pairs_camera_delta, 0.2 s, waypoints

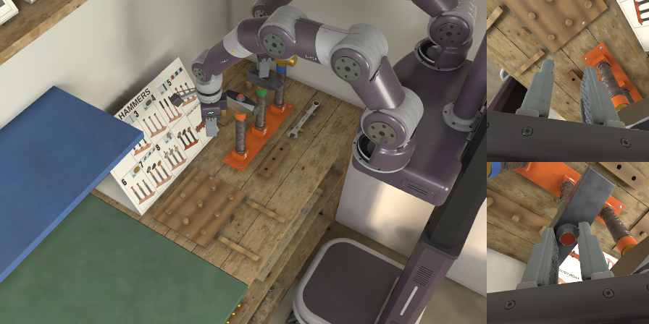R 59 -282 1694, 0 62 78, 17 77 -61, 25. L -90 -97 1535, -1 62 79, -12 -78 61, 32. Base. Camera 1452, 1 -62 -79

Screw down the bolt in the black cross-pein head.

R: position x=+0 y=+1 z=-1 rotation rx=+0.4 ry=-34.3 rz=-43.0 | L: position x=+0 y=+0 z=+0 rotation rx=+0.3 ry=+0.6 rz=+0.5 | base forward=+0 left=+0 turn_left=+0.0
